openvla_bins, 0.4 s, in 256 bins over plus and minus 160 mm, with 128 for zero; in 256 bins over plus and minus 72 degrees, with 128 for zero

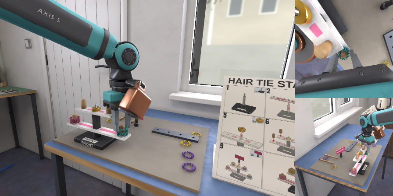R -84 93 510, -3 97 23, 70 -14 70, 37. Camera 1059, 3 -97 -23

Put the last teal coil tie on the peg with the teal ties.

128 129 128 128 128 128 78
